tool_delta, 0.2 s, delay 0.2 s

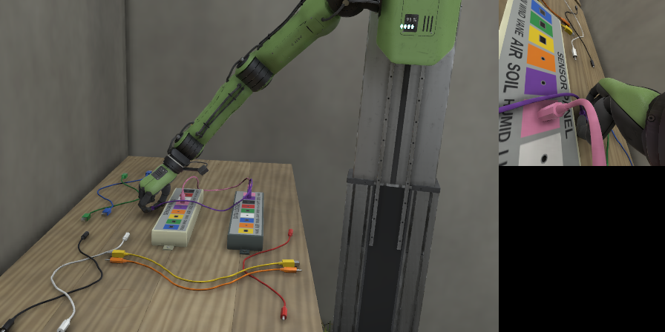R -265 534 1374, -23 95 21, -67 0 -74, 1, tips 17 34 106, 19 58 108, 6 43 66, -10 41 58. Base. Camera 543, 1 27 96, 100 -4 0

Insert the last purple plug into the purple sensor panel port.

R491497474498499480499t503518490i504481487m500501497r500501498 B500500500
